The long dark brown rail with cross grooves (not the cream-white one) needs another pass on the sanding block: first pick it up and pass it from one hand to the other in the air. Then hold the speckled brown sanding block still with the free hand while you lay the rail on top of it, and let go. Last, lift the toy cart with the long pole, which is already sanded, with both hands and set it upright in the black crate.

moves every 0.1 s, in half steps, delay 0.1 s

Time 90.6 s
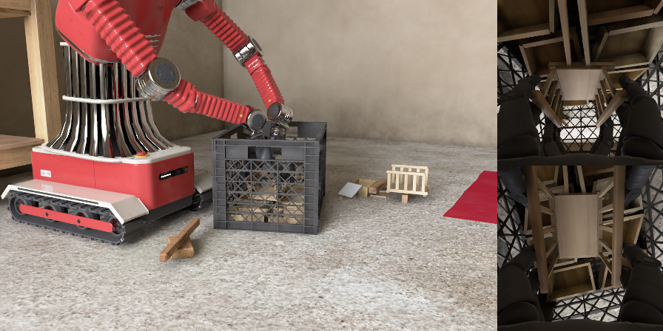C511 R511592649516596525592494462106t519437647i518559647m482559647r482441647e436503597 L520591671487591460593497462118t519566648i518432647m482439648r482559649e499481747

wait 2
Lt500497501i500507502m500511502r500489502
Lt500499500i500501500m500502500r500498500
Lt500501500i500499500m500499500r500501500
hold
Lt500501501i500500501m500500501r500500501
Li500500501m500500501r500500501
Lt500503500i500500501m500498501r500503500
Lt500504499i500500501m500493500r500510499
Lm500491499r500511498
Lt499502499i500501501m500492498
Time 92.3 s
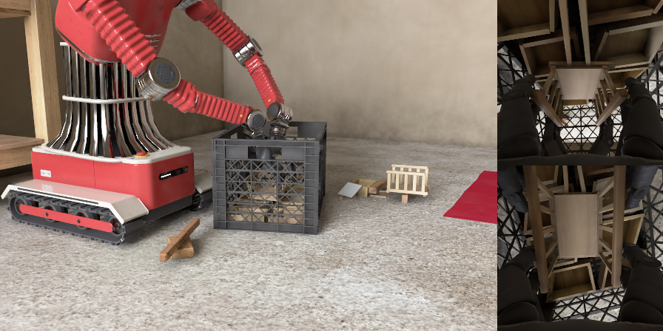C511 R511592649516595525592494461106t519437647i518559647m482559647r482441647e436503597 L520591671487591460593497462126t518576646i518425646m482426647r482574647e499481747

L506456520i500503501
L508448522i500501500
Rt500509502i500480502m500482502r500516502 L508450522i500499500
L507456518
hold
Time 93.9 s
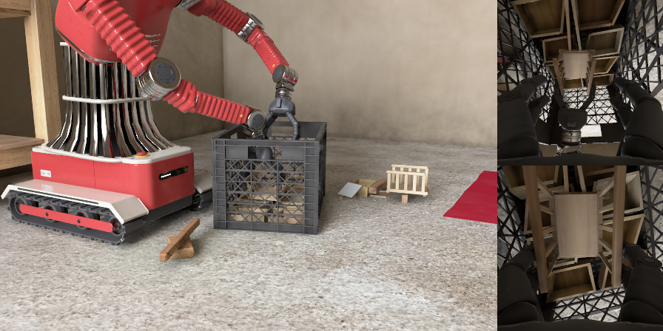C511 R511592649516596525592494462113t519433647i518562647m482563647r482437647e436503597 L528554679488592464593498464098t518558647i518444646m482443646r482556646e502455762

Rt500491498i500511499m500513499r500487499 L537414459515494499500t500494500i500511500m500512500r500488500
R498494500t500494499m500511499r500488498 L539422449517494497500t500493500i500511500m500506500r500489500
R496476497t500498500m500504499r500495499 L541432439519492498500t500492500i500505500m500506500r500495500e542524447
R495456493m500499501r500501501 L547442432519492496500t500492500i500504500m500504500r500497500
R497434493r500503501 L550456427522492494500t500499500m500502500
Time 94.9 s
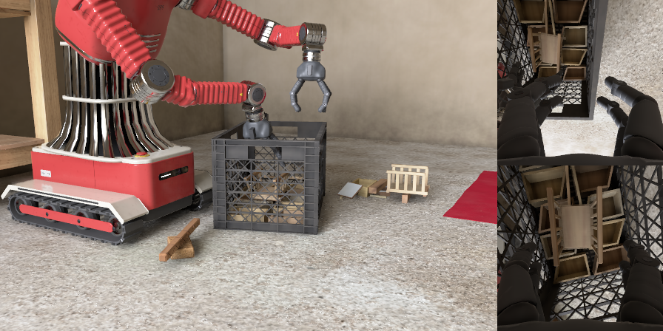C511 R511569648516595525592494461126t519426646i518574647m482574647r482426647e434504587 L550529649497600493597502478067t518545647i518462646m482461646r482538646e521467729

R504422501 L522538462509498496500
R502440500 L510538484
R500464500 L503526496
R500484500
hold
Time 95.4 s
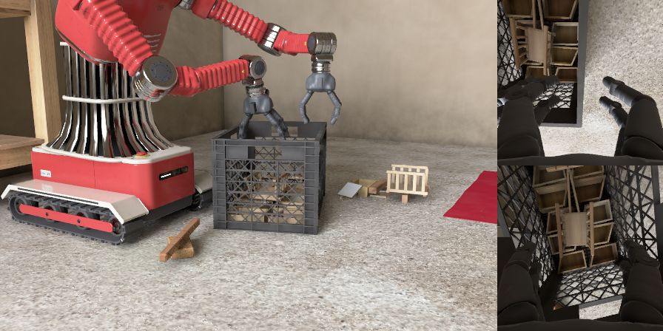C511 R511552647516596525592494462126t519426646i518574647m482574646r482426647e436502584 L556538640499600500598501480066t518542647i518459646m482459646r482541646e523471715

L498498502
R500498500
hold
R498484500t500504500i500496500m500496500r500503500 L500504500t500496500i500504500m500504500r500496500
R496462499t500505500i500495500m500494500r500505500 L498518500t500495500i500505500m500505500r500495500
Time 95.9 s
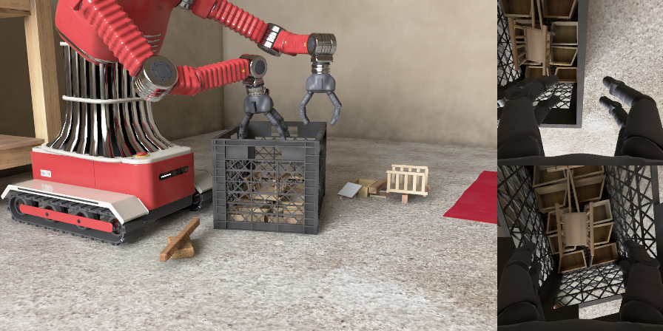C511 R511551647516596525592495462126t519426646i518574647m482574646r482426647e436502584 L556538640500600500598500480066t518541647i518459646m482459646r482541646e523472715

R483440494498498498500t500505500i500495500 L496530501t500495500i500505500m500505500r500495500
R462426488497496495500t500504500i500496500m500495500r500504500e493500466 L496536501500498498500t500495500i500505500m500505500r500495500
R437428481495492493500t500503500i500495500m500495500r500504500 L498538502t500495500i500505500m500505500r500495500
R417442477494490491500t500503500m500495500r500504500 L498536500t500495500i500505500m500505500r500495500
R401464475490488490500t500503500i500496500m500495500r500504500 L500532502500500500500t500495500i500505500m500505500r500495500
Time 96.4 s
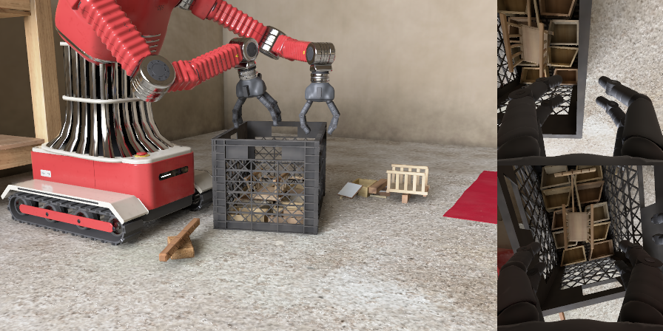C511 R504537645519595524593490464117t519433647i518566647m482565647r482433647e435502578 L555546640500600500598500480053t518534647i518466647m482466646r482534646e521474714

R395486476488488487500t500503500i500496500m500495500r500504500 L500522500t500495500i500505500m500505500r500495500
R392510480487488485500t500503500i500496500m500495500r500504500 L500516502t500495500i500505500m500505500r500495500
R399534485485488485500t500503500i500496500m500495500r500503500e434518456 L498508500t500494500i500505500m500505500r500495500
R422556492484488487500t500503500i500496500m500495500r500503500 L498504500t500494500i500505500m500505500r500495500
R467572499489492492500t500504500i500496500m500495500r500503500 L500500500t500494500i500505500m500505500r500495500
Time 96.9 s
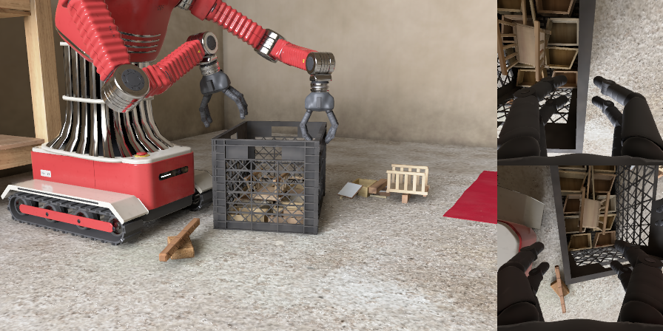C511 R478536639529594516594475476106t519438647i518560647m482558647r482439647e419508565 L555552640500600500598500480038t518526647i518473647m482473646r482527646e520477713

R497574505495496497500t500504500i500496500m500495500r500504500 Lt500494500i500505500m500505500r500495500
R511564506t500504500i500496500m500495500 Lt500495500i500505500m500505500r500495500
R511544504t500503500i500496500m500495500r500504500 Lt500495500i500505500m500505500r500495500
Rt500503500i500496500m500495500r500504500 Lt500495500i500505500m500505500r500495500
Rt500504500i500496500m500495500 Lt500495500i500505500m500505500r500495500
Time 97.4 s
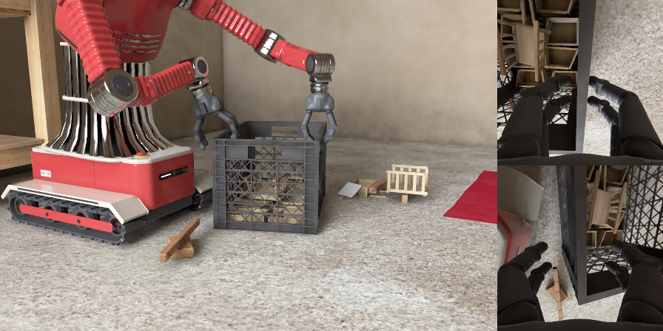C511 R476553640532594512594470481094t519444647i518554647m482551647r482444647e412510565 L555553640500600500598500480022t518517647i518480647m482480646r482520646e520477713

Rt500504500i500495500m500495500r500504500 Lt500499500i500505500m500505500r500495500
R500498500t500504500i500495500m500495500r500504500 Li500505500m500505500r500495500
Rt500504500i500495500m500495500r500504500 Li500505500m500505500r500495500
Rt500504500i500495500m500495500r500504500 Li500505500m500505500r500501500
Rt500504500i500495500m500495500r500504500 Li500505500m500505500r500501500
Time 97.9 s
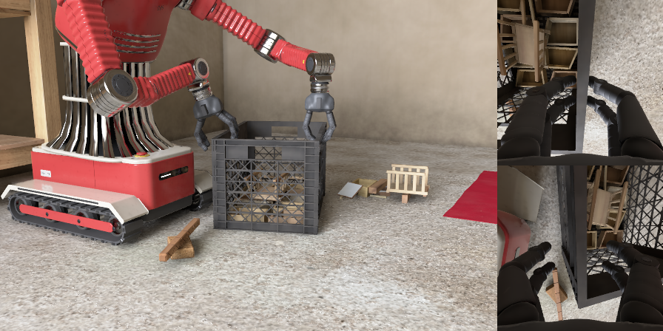C511 R476554640532594513594470481082t519449647i518547647m482543647r482449647e412510565 L556553640500600500598500480013t518516647i518487647m482487647r482515647e520477713

Rt500504500i500495500m500495500r500504500 Lt500498499i500501499m500501499r500497499
Rt500504500i500495500m500495500r500504500 Lt500487495i500515493m500515493r500480492
Rt500503500i500495500m500495500r500504500 Lt500477488i500528483m500528483r500466482
Rt500504500i500495500m500495500r500504500 Lt500471483i500537474m500537474r500459473
Rt500505500i500495500m500495500r500505500 Lt500472484m500537475r500460474
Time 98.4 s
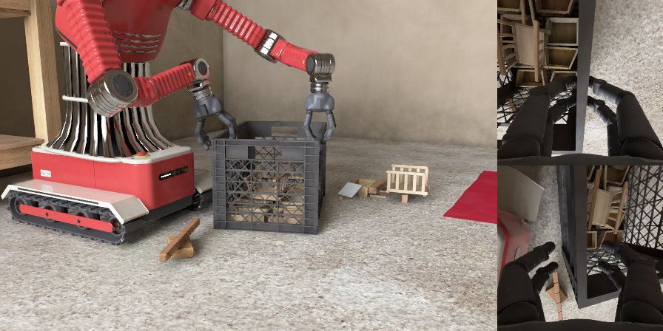C511 R476554640532594513594470481069t519455647i518540647m482536647r482455647e412510565 L556553640500600500598500480008t518514646i518490646m482490646r482513646e520477713

Rt500505500i500495500m500495500r500505500
Rt500505500i500495500m500495500r500505500 Lr500461475
Rt500505500i500495500m500495500r500505500
Rt500505500i500495500m500495500r500505500
Rt500505500i500495500m500495500r500505500
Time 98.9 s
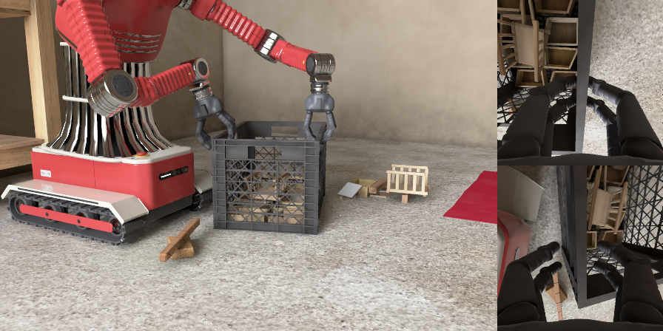C511 R476554640532594513594470481055t519463647i518534647m482530647r482462647e412510565 L556553640500600500598500480006t518513646i518491645m482490645r482512646e520477713

Rt500505500i500495500m500495500r500505500
Rt500505500i500495500m500495500r500505500
Rt500505500i500495500m500495500r500506500
Rt500505500i500495500m500495500r500506500
Rt500505500i500495500m500495500r500506500
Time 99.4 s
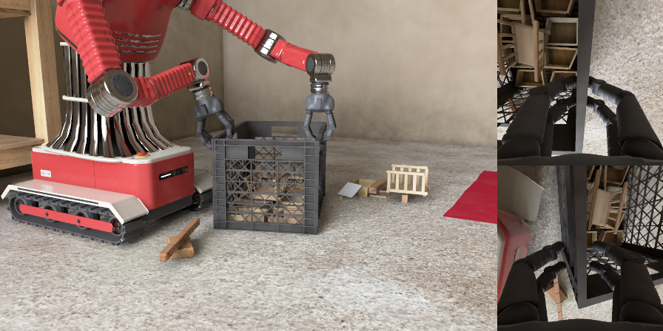C511 R476554640532594513594470481040t519470647i518526647m482522647r482469647e412510565 L556553640500600500598500480006t518513646i518491645m482490645r482512646e520477713

Rt500505500i500495500m500495500r500506500
Rt500505500i500495500m500495500r500506500
Rt500505500i500495500m500495500r500506500
Rt500505500i500495500m500495500r500506500
Rt500505500i500495500m500495500r500506500
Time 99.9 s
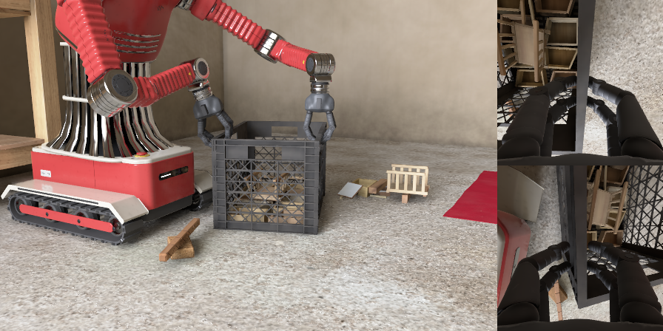C511 R476554640532594513594470481023t519479647i518519647m482514647r482478647e412510565 L556553640500600500598500480006t518513646i518491645m482490645r482512646e520477713

Rt500505500i500495500m500495500r500506500
Rt500505500i500494500m500495500r500503500
Rt500505500i500494500m500495500r500501499
Rt500501500i500494500m500499500
Rt500505498i500493497m500493497r500509497
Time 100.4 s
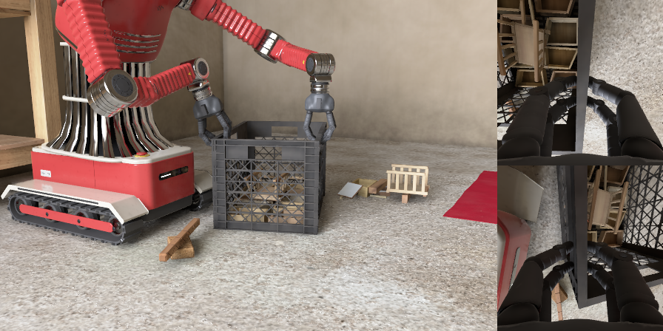C511 R476554640532594513594470481011t519485647i518512647m482509647r482481647e412510565 L556553640500600500598500480006t518513646i518491645m482490645r482512646e520477713

Rt500516493i500479489m500478488r500525490
Rt500526486i500466478m500465477r500538479
Rt500529483i500462473m500461472r500541475
Rt500528484
R502494500r500539476
R504494501500498498500t500526485 L501494504500498500500
R508494502500496498500 L503494513500496500500
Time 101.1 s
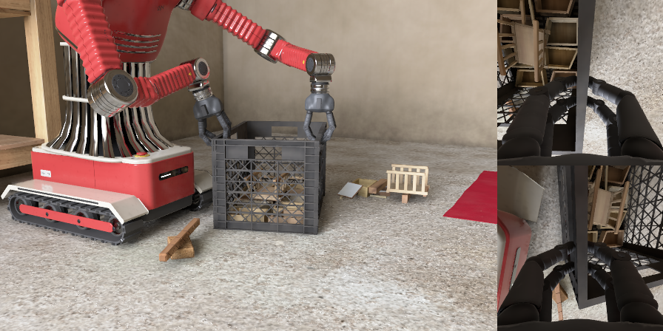C511 R476554640531594513594471481007t519487646i518510646m482508646r482485646e412510565 L556553640500600500598500481006t518513646i518491645m482490645r482512646e520477713

R513492505500492498500 L511494527500492500500
R523492507500488498500e526488495 L517492544502488500500
R531492510500482498500 L523492564502482500500
R536492514500478498500 L525492577500478500500
R538492516500476498500 L524492583500476500500
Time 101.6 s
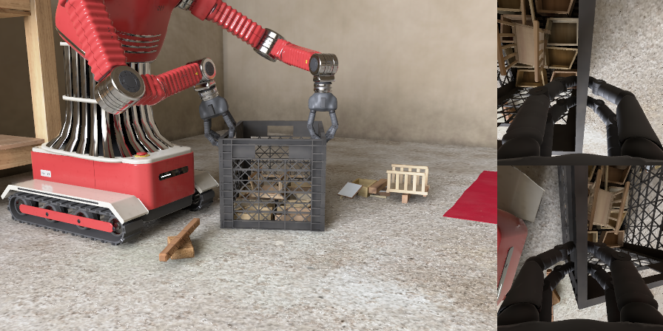C511 R482554642529594516596472493007t519487646i518510646m482508646r482485646e419508565 L560553652500600500600500493006t518513646i518491645m482490645r482512646e519475721

R538492516501476496500 L521492584500476500500e492478558
R537492518501476496500 L517492585500476500500
R535492519500476498500 L513492586500476500500
R534492523500476498500 L508492588500476500500
R532492525501476496500 L504492587502476500500
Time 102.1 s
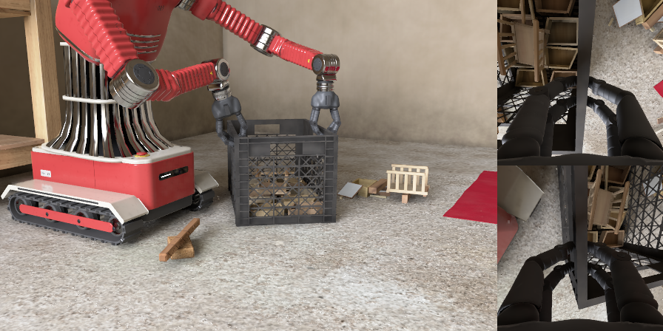C511 R490554647525594522595472513007t519487646i518510646m482508646r482485646e428504567 L565553673500600500599500514006t518513646i518491645m482490645r482512646e516470735

R529492526501476496500 L500492588502476500500
R528492524500476498500 L497492585500476500500
R527492526500476498500 L492492586500476500500
R527492528502478498500e534480515 L490492586500476500500
R524492530502476498500 L486492585500476500500
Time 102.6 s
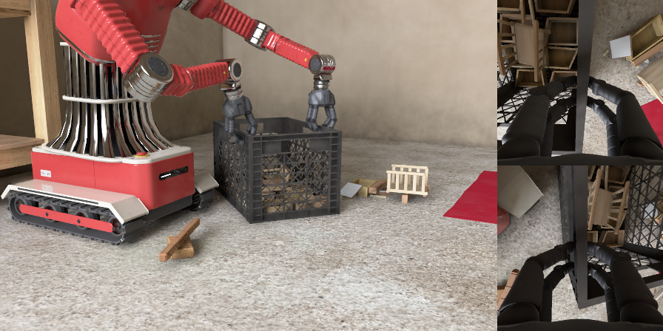C511 R497554654520594527590471532007t519487646i518510646m482508646r482485646e436500572 L564553695500600500594500534006t518513646i518491645m482490645r482512646e510464749

R523492529500476498500 L480492586500476500500
R520492531500476498500i500462473r500538477 L474492585500476500500
R518492532501476496500 L473490582502476500500
R516492532503476496500 L469490579500476502500
R514492531502476498500 L466490577500478502500
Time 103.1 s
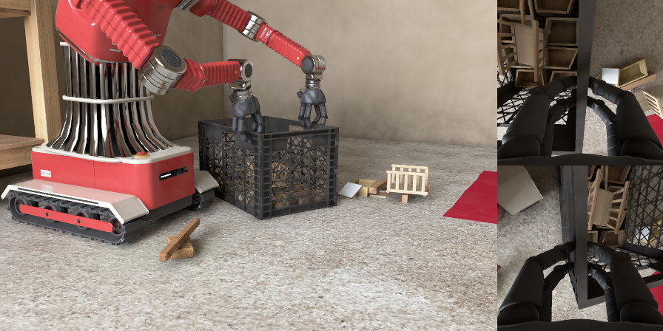C511 R501554661514594531581471551007t519487646i518510646m482508646r482485646e443496578 L559553716500600500585500553006t518513646i518491645m482490645r482512646e503454761

R514492531502476498500 L461490580500476500500
R512492531500478498500 L460490573500476500500t501474486i500536476r500461474
R510492531500478498500 L457490571500476500500
R506492528502478498500 L456490564500478500500
R505492526502480498500 L456490556502480500500
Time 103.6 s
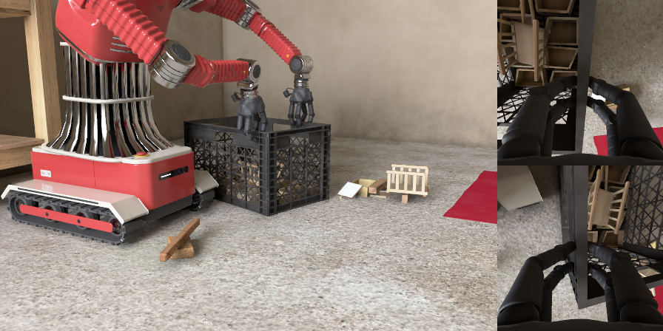C511 R504554669507594533569471566007t519487646i518510646m482508646r482485646e448492586 L549553734500600500572500569006t518513646i518491645m482490645r482512646e497440769

R504492521500484498500 L462490547500484502500
R502494519500486498500 L465490540500486502500
R501494515502490498500 L471492531500488500500
R502494511502492500500 L477492524500490500500
R501494506502494500500 L485492515500494500500
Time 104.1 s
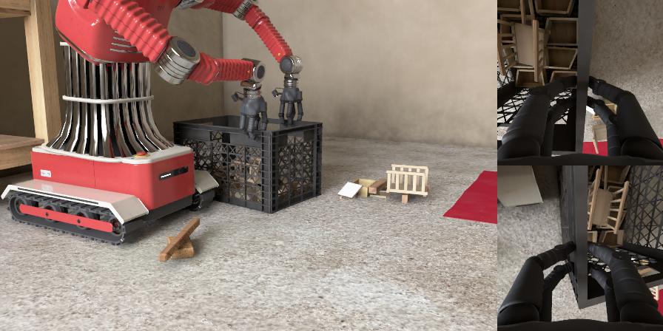C511 R504554673504594534561471573007t519487646i518510646m482508646r482485646e450490590 L542553743500600500564500577006t519513646i518491645m482490645r482512646e495433771

hold
R500494502 L495492503
R500494502500500498500
hold
hold
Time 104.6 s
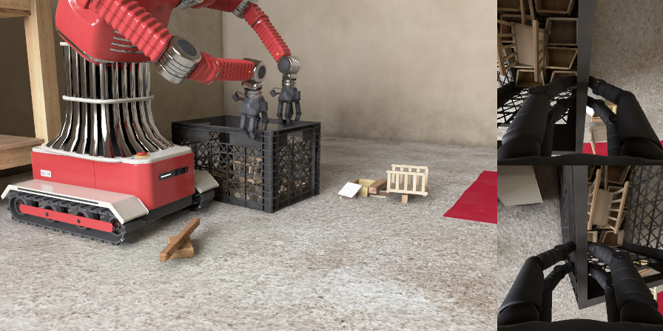C511 R505554674503594534560471575007t519487646i518510646m482508646r482485646e451490591 L540553745500600500562500578006t519513646i518491645m482490645r482513646e494431772

hold
hold
R498492500
hold
hold
Ri500461472m500461471r500538478
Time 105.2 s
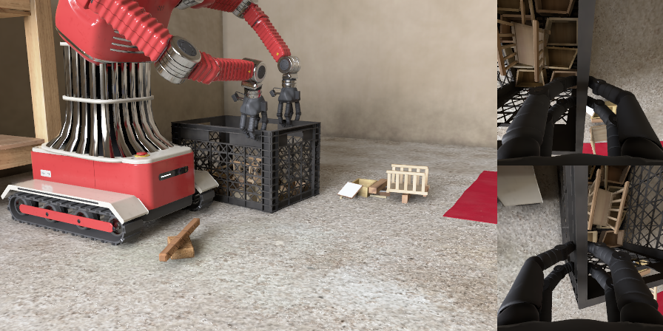C511 R504554674503594534560471575007t519487646i518510646m482508646r482485646e451490591 L540553745500600500562500578006t519513646i518491645m482490645r482512646e494431772

hold
Rt500521489i500467479m500467478r500532484 Lt500478489i500530482m500530482r500467480
Rt500508497i500486494m500486494r500513496 Lt500491497i500513495m500513495r500486495
Rt500499500i500500501m500500501r500501500 Lt500501500i500500501m500500501r500500501
Ri500501500m500501500r500500499 Li500499500m500499500r500501500
Rt500500499r500500499 Lt500500499
Rt500500499i500500499m500500499 Lt500500499i500500499m500500499r500500499
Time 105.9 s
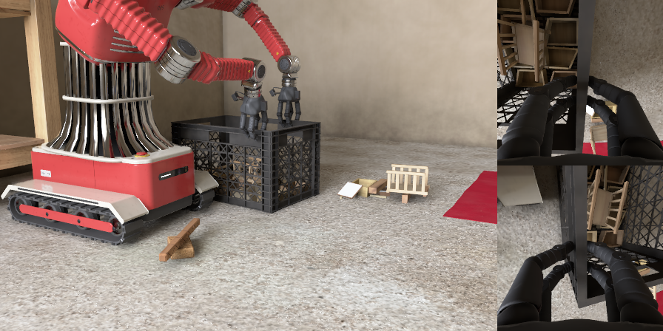C511 R504553674504594534560470575012t519484646i518512647m482510647r482482647e451490591 L540553745500600500562500578011t518515646i518488647m482488646r482515647e494431772

Rt500499499i500502499m500502499r500499499 Lt500502499i500498499m500498499r500501499
Rt500494500i500508499m500508499r500495500 Lt500506500i500492499m500492499r500506499
Rt500489500i500513499m500516499r500490500 Lt500511500i500487500m500487500r500511499
Rt500488501i500514500m500517500r500488500 Lt500512501i500486501m500486501r500512500
Rt500488500i500513500m500515500r500488500 Lt500512501i500487501m500487501r500512501
Rt500489500i500512500m500512500r500489500 Lt500511501i500488501m500488501r500511501
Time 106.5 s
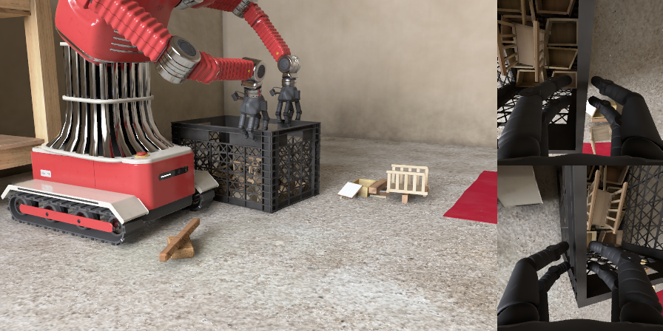C511 R504553674504594535560470574033t519474646i518523646m482523646r482473646e451490590 L540553745500600500562500578033t518526646i518477646m482477646r482524646e494431772

Rt500489500i500512500m500512500r500489500 Lt500511500i500488500m500488500r500511500
Rt500489500i500512500m500512500r500488500 Lt500511500i500488500m500488500r500512500
Rt500489500i500512500m500512500r500488500 Lt500511500i500488500m500488500r500512500
Rt500493500r500493500 Lt500507500
Rt500497500r500497500 Lt500503500
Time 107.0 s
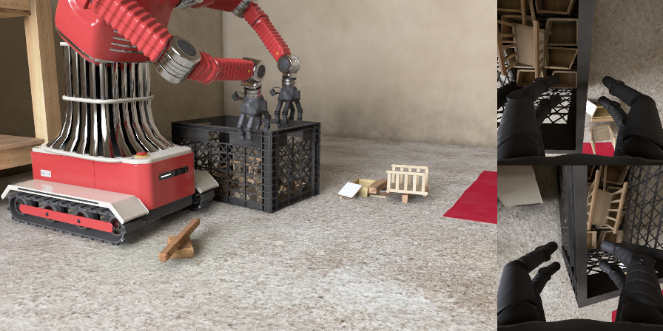C511 R504553674504594534560470575071t519455646i518542646m482542646r482455647e451490590 L540553745500600500562500578071t518545647i518458647m482458647r482542647e494431772

Rr500501500
Rr500501500
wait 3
R500494500 L500494500
R499482496 L500482500
R498464489 L500462500
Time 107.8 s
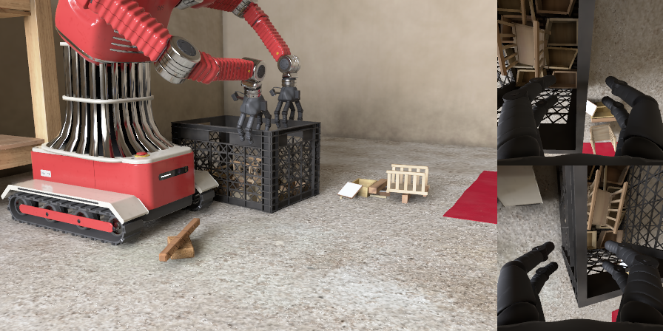C511 R504553674504594534560470575075t519454646i518545646m482545646r482454646e451490590 L540553745500600500562500578075t518546647i518455647m482455647r482545647e494431772

R498440479e511482466 L500436500
R497424473e515478458 L498418500e480442508
R492416461e511478449 L500406500
R485418452e504482444 L500404500
R480430447e498486440 L500414500
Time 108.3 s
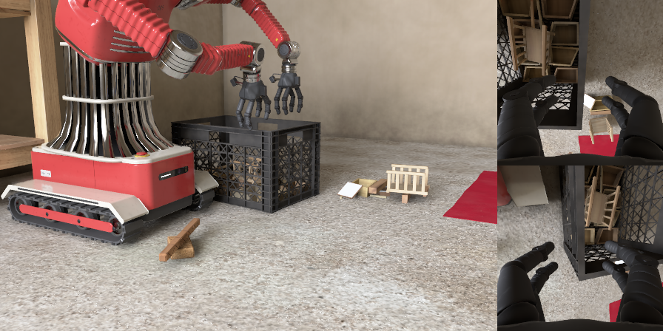C511 R504538668504594534560470574075t519454646i518545646m482545646r482454646e453486581 L540537745500600500562500578075t518546647i518455647m482455647r482545647e490418773

R478446450 L498432500
R485468466 L500460500
L500482500
hold
hold
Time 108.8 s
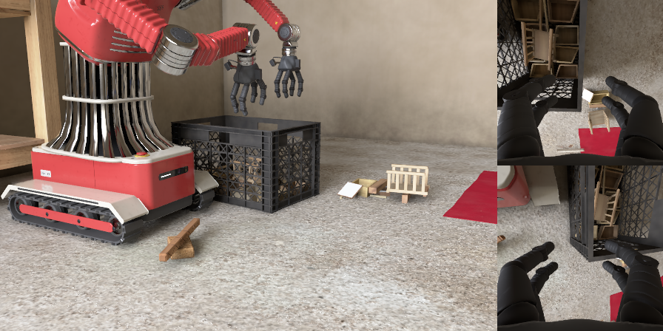C511 R500527658504594535560470574075t519454646i518545646m482545646r482454646e452484571 L540523745500600500563500578075t518546647i518455647m482455647r482545647e486409773

hold
hold
R498500500
hold
R500500500
hold
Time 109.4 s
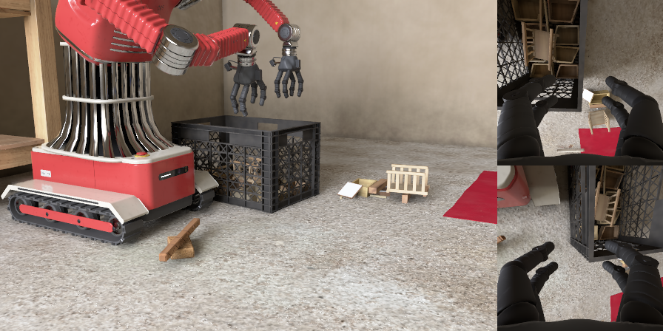C511 R500528658504594534560470575075t519454646i518545646m482545646r482454646e452484571 L540523745500600500563500578075t518546647i518455647m482455647r482545647e486409773

hold
hold
hold
hold
hold
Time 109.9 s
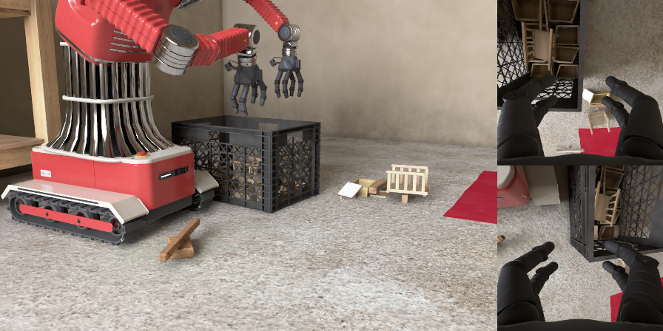C511 R500528658504594534560470575075t519454646i518545646m482545646r482454646e452484571 L540523745500600500562500578075t518546647i518455647m482455647r482545647e486409773

hold
hold
hold
hold
hold
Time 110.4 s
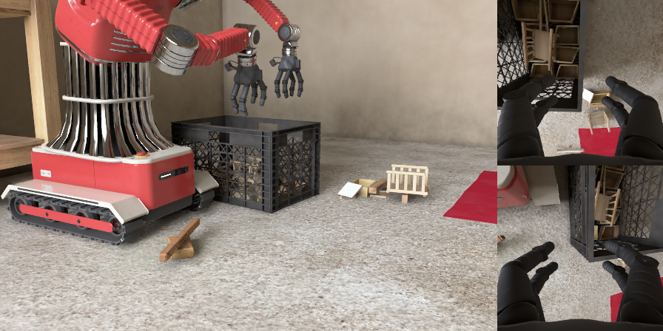C511 R500528658504594534560470575075t519454646i518545646m482545646r482454646e452484571 L540523745500600500562500578075t518546647i518455647m482455647r482545647e486409773

done
